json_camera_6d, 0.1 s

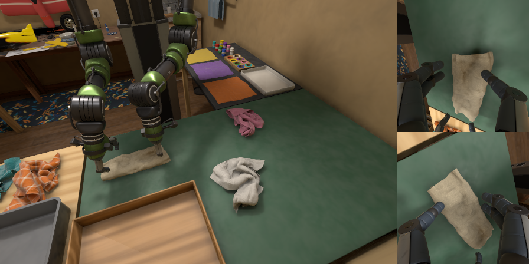R -333 98 677, -7 46 89, 6 -89 46, 69, tips 0 -44 146, 12 42 147, -12 42 147. L -163 49 717, -9 47 88, 31 85 -42, 69, tips 0 44 146, 12 -43 146, -12 -42 146. Base. Camera 600, -4 -71 -70
{"right": {"position": [-0.333, 0.098, 0.677], "rotation": [-0.995, -0.089, -0.038, 0.061, -0.886, 0.460], "gripper": 0.069, "thumb": [0.000, -0.044, 0.146], "index": [0.012, 0.042, 0.147], "middle": [-0.012, 0.042, 0.147]}, "left": {"position": [-0.163, 0.049, 0.717], "rotation": [0.946, -0.238, 0.221, 0.312, 0.852, -0.420], "gripper": 0.069, "thumb": [0.000, 0.044, 0.146], "index": [0.012, -0.043, 0.146], "middle": [-0.012, -0.042, 0.146]}, "base": [0.000, 0.000, 0.000]}

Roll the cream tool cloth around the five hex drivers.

{"right": {"position": [-0.331, 0.106, 0.686], "rotation": [-0.995, -0.091, -0.039, 0.063, -0.888, 0.455], "gripper": 0.070, "thumb": [0.000, -0.044, 0.146], "index": [0.012, 0.042, 0.147], "middle": [-0.012, 0.042, 0.147]}, "left": {"position": [-0.169, 0.058, 0.723], "rotation": [0.947, -0.245, 0.209, 0.313, 0.855, -0.413], "gripper": 0.070, "thumb": [0.000, 0.044, 0.146], "index": [0.012, -0.043, 0.146], "middle": [-0.012, -0.043, 0.146]}, "base": [0.000, 0.000, 0.000]}
